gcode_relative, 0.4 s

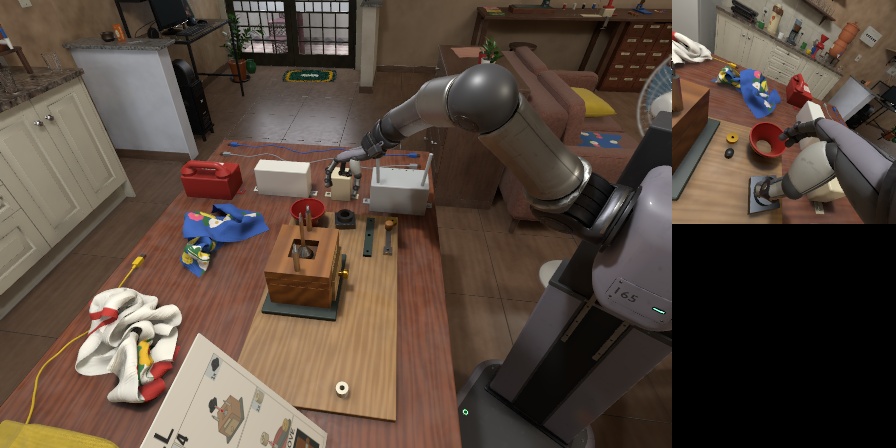R 191 -603 1007, 35 6 -93, 19 -98 1, 60, tips 12 3 105, 20 75 106, 5 76 105, -9 34 55. Base. Camera 713 -104 1501, -54 -54 -65, -70 72 -1

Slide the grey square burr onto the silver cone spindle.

G91 G1 X-19.3 Y-6.8 Z-57.4 A0.8 B-2.2 C-10.2 S59.7
